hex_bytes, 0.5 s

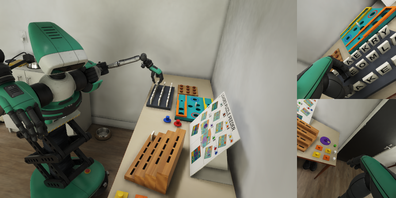R -328 389 492, 0 100 0, 86 0 -51, 96, tips 15 -12 123, 21 106 124, 4 106 125, -13 107 122, -28 104 102. L 110 652 1457, 8 99 7, -98 7 20, 20, tips 15 -30 124, 23 -64 126, 6 -64 126, -10 -40 66, -21 -39 60. Base. Camera 755, 3 48 87, 100 -7 0

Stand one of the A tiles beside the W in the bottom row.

8008008008008008000008008008008008008008008008008008008008008008007EF8188AA800800800CCC800800800800800800800800800800800800800800800800800800
